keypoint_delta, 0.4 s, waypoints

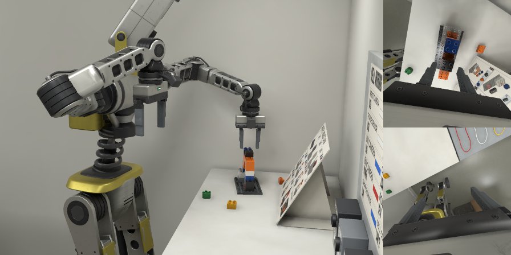R -106 317 1458, 0 100 0, -41 0 -91, 110. L 230 519 2072, 0 100 1, 100 0 -1, 50. Base. Camera 687, 0 21 98, 100 -1 0

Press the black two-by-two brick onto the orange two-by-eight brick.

R500500500 L500502500457500501541499500 B500500500
